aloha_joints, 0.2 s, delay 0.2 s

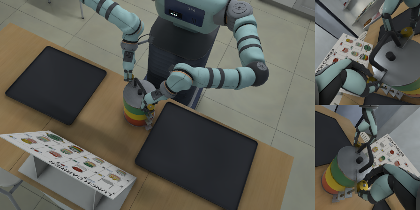R joints 117 64 -86 122 -134 80 -126, 522 -80 183, 0 0 -100, 97 25 0, 18, tips 13 25 104, 20 57 105, 5 53 105. L joints 97 52 -62 91 104 -74 35, 617 57 184, 0 0 -100, -69 73 0, 17, tips 24 -26 103, 20 -56 106, 4 -54 104. Torso joints 136. Base. Camera 1118 222 1125, -48 -13 -87, -40 91 8
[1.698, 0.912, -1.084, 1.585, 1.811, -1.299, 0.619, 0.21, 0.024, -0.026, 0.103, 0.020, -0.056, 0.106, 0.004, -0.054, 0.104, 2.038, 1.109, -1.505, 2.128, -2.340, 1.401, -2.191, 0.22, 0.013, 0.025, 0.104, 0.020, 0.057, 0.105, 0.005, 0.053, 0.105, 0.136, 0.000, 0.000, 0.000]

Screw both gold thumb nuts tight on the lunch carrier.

[1.697, 0.911, -1.082, 1.588, 1.818, -1.301, 0.612, 0.02, 0.017, -0.048, 0.096, 0.018, -0.043, 0.102, 0.005, -0.044, 0.101, 2.080, 1.051, -1.535, 2.115, -2.401, 1.547, -2.042, 0.03, 0.017, 0.054, 0.091, 0.018, 0.041, 0.100, 0.005, 0.040, 0.099, 0.136, 0.000, 0.000, 0.000]
